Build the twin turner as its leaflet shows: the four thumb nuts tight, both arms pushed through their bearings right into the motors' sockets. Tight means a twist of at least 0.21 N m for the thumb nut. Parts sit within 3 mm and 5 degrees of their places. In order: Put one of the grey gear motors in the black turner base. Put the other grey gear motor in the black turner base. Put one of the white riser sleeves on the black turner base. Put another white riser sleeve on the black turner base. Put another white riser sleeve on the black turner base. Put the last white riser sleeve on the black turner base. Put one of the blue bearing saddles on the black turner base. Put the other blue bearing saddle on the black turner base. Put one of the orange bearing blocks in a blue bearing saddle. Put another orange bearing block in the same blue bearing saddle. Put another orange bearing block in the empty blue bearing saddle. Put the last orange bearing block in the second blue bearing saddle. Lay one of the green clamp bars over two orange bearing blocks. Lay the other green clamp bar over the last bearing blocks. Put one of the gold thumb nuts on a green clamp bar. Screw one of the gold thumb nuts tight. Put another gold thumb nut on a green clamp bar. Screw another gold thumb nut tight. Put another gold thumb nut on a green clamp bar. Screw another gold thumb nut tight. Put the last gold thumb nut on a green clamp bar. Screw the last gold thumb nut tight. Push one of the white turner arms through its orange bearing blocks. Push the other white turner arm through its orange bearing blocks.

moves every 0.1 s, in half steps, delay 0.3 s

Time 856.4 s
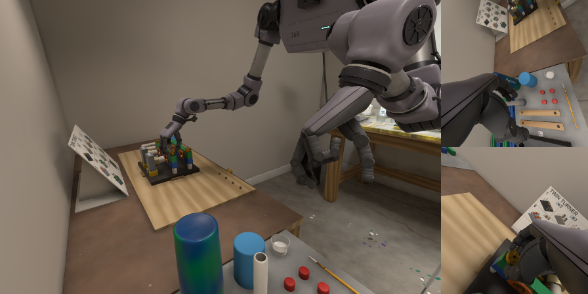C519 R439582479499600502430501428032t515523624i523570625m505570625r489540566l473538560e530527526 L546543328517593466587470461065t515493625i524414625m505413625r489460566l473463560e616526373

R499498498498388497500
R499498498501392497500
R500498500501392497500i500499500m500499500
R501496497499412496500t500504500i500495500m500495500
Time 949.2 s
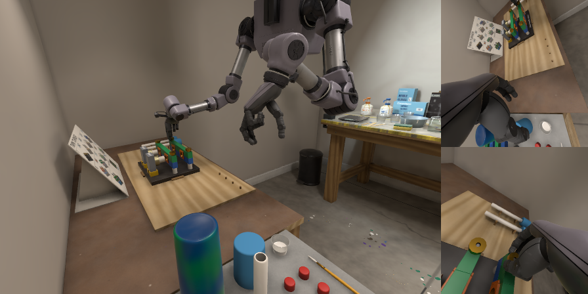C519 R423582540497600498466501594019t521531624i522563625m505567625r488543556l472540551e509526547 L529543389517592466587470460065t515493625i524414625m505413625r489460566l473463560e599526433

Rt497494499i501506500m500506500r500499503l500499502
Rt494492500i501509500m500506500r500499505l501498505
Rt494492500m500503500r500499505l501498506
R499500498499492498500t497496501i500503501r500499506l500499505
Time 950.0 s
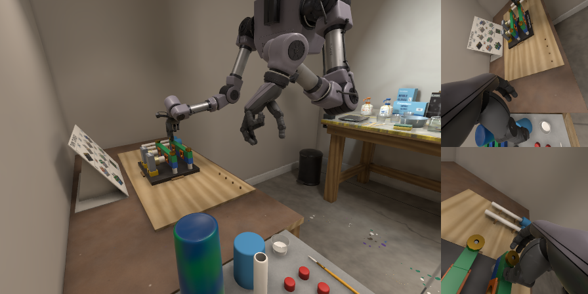C519 R424582541499600498464501593039t515520624i523573625m505574625r488541562l473538557e510527548 L530543389517592466587470460065t515493625i524414625m505413625r489460566l473463560e600526433

R500498500499418503500
R500498500499446503500
R500500500499474503500
hold
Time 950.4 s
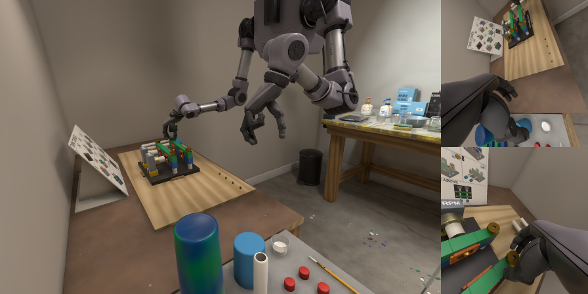C519 R424582540499600499411500546036t515521625i523572625m505572625r489540565l473538559e521532559 L530543389517593466587470460065t515493625i524414625m505413625r489460566l473463560e600526433

Rr500500501
hold
hold
hold
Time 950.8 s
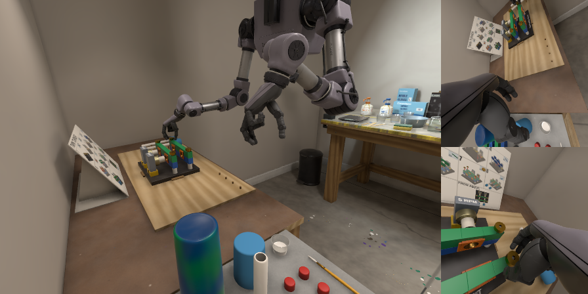C519 R424582541498600499405499530036t515521625i523572625m505572625r489540566l473538559e524532565 L530543389517592466587470460065t515493625i524414625m505413625r489460566l473463560e600526433

Rt500503500i500499500m500498500
Rt500506500i500495500m500495500
Rt500509500i499492500m500492500
Rt500511500i499490500m500490500
Rt500500499m500495500
R497500499t501507498i500498499m500497499
Rt502521493i499493497m500493496r500500497l500500498
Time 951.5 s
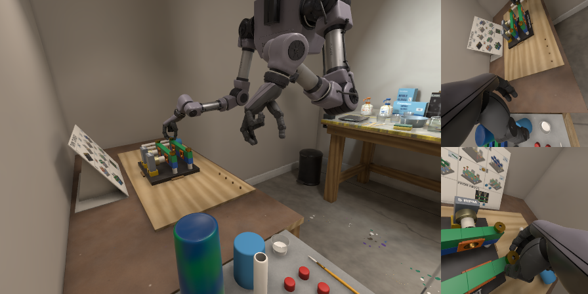C519 R424582541498600498405499530025t515526625i522566625m505566626r489540566l473538559e524532565 L530543389517592466587470460065t515493625i524414625m505413625r489460566l473463560e599526433

Rt504533488i499488495m500488494
R500498500t504535486i499486495m500486493r500500497l500500497
Ri499485495r500500497
R497498499500504500500t505533487r500500497l500500498
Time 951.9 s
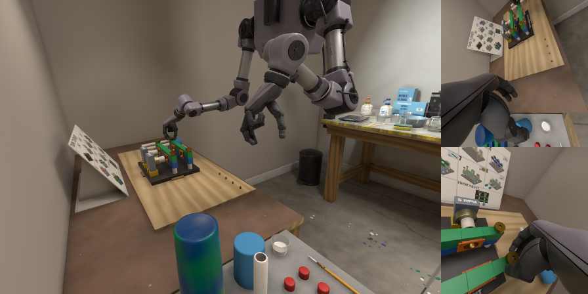C519 R424582541499600498405499530021t514528624i522564625m505564625r489540565l473538558e524532565 L530543389517592466587470460065t515493625i524414625m505413625r489460566l473463560e599526433

R497498499499528498500r500500497l500500498
R497498499499552498500r500500497l500500498
R498498501500566500500
R498498501500566500500t510533486m500485493r500501497l500501498
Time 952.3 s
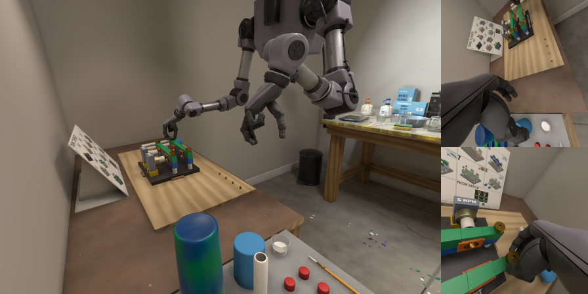C519 R424583541499600498406499533020t513529624i522564625m505564625r489540561l473538556e524532565 L530543389517592466587470460065t515493625i524414625m505413625r489460566l473463560e599526433

R499498503501556497500
R502498503501542497500t510532487i499488496m500482493l500501498
R505498507502526499500m500481492r500501499
R505500507
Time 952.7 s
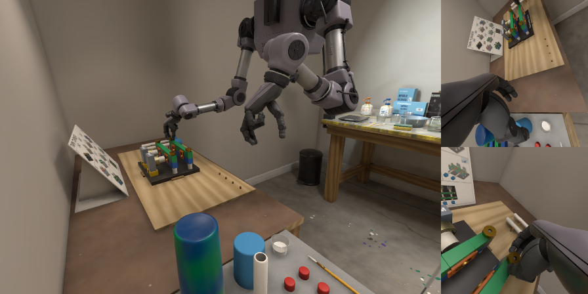C519 R423582540498600497429500571019t512530624i522562624m505566625r488541557l473538553e519531556 L530543388517592466587470460065t515493625i524414625m505413625r489460566l473463560e600526433

Rt509531487m500480491r500501499l500501499
hold
Rt507524491i499492497m500484493
Rt503508498i500497499m500494498
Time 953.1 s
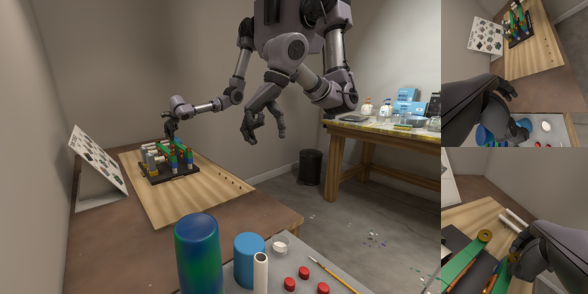C519 R423582540498600498440501580019t512530624i522561624m505567626r488542556l473539552e515529552 L529543388517592466587470460065t515493625i524414625m505413625r489460566l473463560e599526433

R506498508t500499500i500501500m500501500l500499501
hold
Rm500501500
Rt500501500i500500499m500501500
Rt500499500i500501500m500503500
Rt501494500i501506500m500506500r500499503l500499502
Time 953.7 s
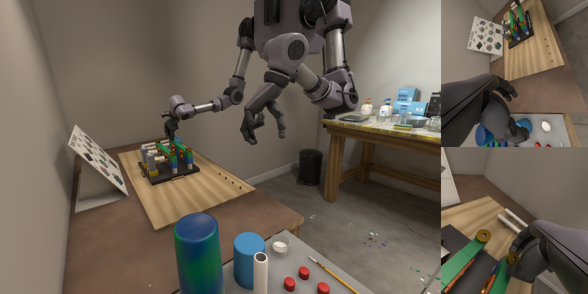C519 R423582540498600498441500581024t512527624i522564625m505568626r488543556l472539552e515529552 L530543389517592466587470460065t515493625i524414625m505413625r489460566l473463560e599526433

Rt502493499i501508500r500498506l500499504
Rt502495499m500501499r500498508l500499505
Rt501499500i500502500l500500505
R499490503500498500500t501498501i500502501m500501500r500500504l500500503
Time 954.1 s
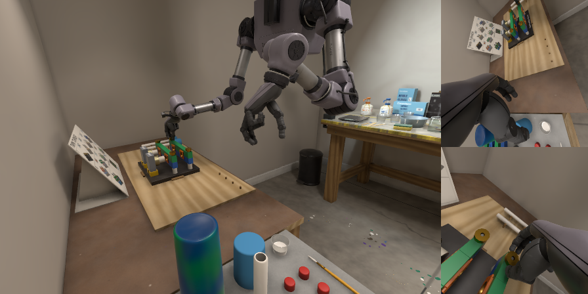C519 R424582541498600498441500581032t513523624i522569625m505573626r488542557l473538553e515530552 L530543389517592466587470460065t515493625i524414625m505413625r489460566l473463560e600526433

R500470510500496500500t501495501i500505501m500506500r500500502l500500502
R498462518501488502500t501492500i501508500m500509500
R497476524501476502500t500490500i501510500m500510500r500500501
R498494528502466503500t500492500i501508500m500508500
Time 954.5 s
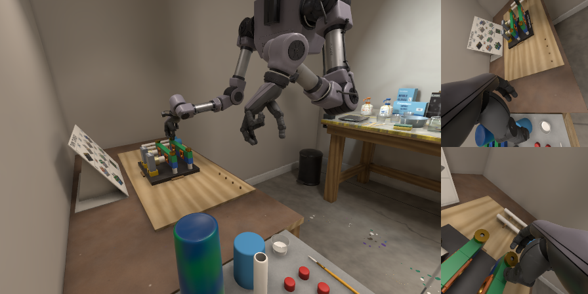C519 R424580541498600498441501580040t515519624i523574625m505574625r489540565l473538559e516530552 L530543389517592466587470460065t515493625i524414625m505413625r489460566l473463560e600526433

R495504535501464504500m500504500
R494506538501462504500
R494508538501462504500
R497508538501464504500
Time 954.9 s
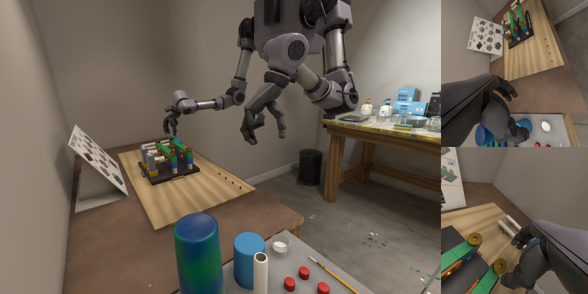C519 R423576546497600499427498568061t515509625i524585626m505585625r489540566l473538559e518531559 L530543389517593466587470460065t515493625i524414625m505413625r489460566l473463560e600526433

R497508538501464504500
R496508539502464506500
R496508539502464506500
R494510538501464504500
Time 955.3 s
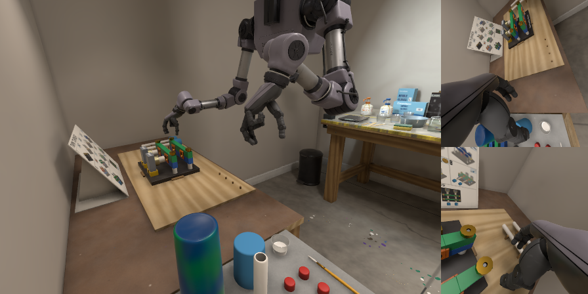C519 R422578555494600498411496546063t515508625i524586626m505586625r489540566l473538559e522532573 L530543389517593466587470460065t515493625i524414625m505413625r489460566l473463560e600526433

R494508538501464504500
R496508537501464504500
R497508534501462504500
R497508534501462504500
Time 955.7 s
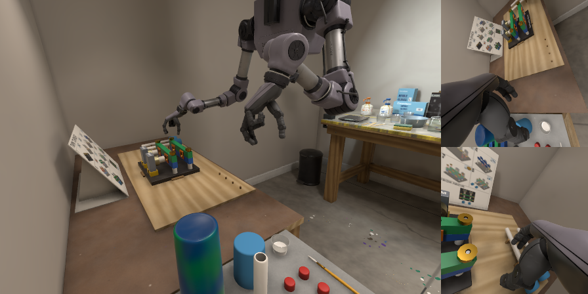C519 R421580563491600498402492520063t515508625i524586626m505586625r489540566l473538559e525529588 L530543389517593466587470460065t515493625i524414625m505413625r489460566l473463560e600526433

R495508532501464504500
R497510531501464504500
R496508527499462506500
R496506527501462504500
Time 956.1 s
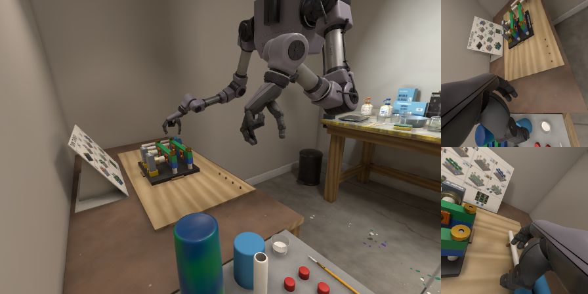C519 R420582570489599496401489493063t515508625i524586626m505586625r489540566l473538559e524523602 L530543389517593466587470460065t515493625i524414625m505413625r489460566l473463560e600526433

R495506525501464504500
R496510527501468504500
R496518537499474503500
R494522538501480502500
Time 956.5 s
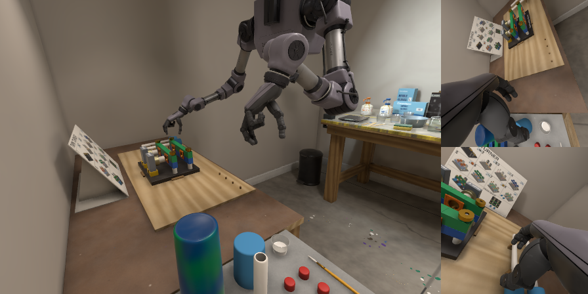C519 R419583575487599494407486466063t515508625i524586626m505586625r489540566l473538559e522517611 L530543389517593466587470460065t515493625i524414625m505413625r489460566l473463560e600526433

R497518524501486502500
R498512508500490500500
R499506503
hold
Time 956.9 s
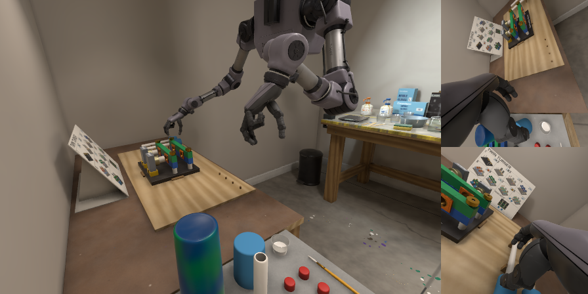C519 R418586582486599492414484451063t515508625i524586626m505586625r489540566l473538559e518512617 L530543389517593466587470460065t515493625i524414625m505413625r489460566l473463560e600526433

R503502501500500500500
hold
R500500500
B497498500
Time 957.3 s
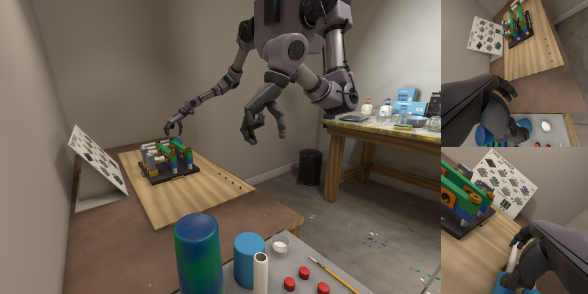C519 R418588583486599491416484448063t515508625i524586626m505586625r489540566l473538559e516511617 L530543389517592466587470460065t515493625i524414625m505413625r489460566l473463560e599526433

B489490501
B479480502
B474475502
B477478502
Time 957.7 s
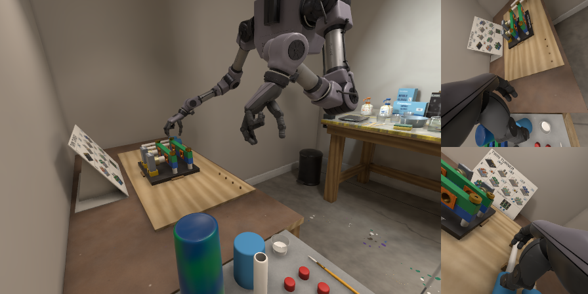C519 R418588583486599491416483448063t515508625i524586626m505586625r489540566l473538559e517511617 L530543389517592466587470460065t515493625i524414625m505413625r489460566l473463560e600526434

B489489501
hold
hold
hold
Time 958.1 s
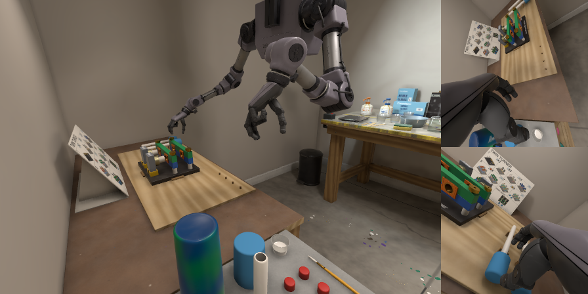C519 R421588596486599491417484447063t515508625i524586626m505586625r489540566l473538559e519511629 L534543402517593466587470461065t515493625i524414625m505413625r489460566l473463560e603526446

hold
hold
R500510500
R497518499
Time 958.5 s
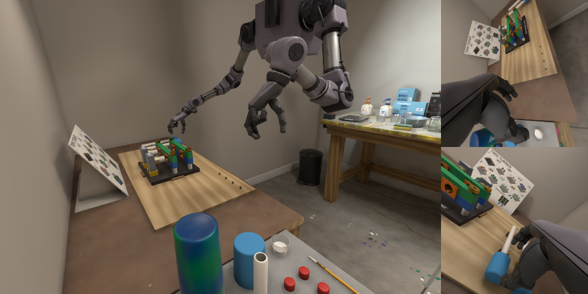C519 R421588595486599491417483447063t515508625i524586626m505586625r489540566l473538559e519511630 L534543402517592466587470461065t515493625i524414625m505413625r489460566l473463560e603526447

R499518498
R499512498
R500508500
hold
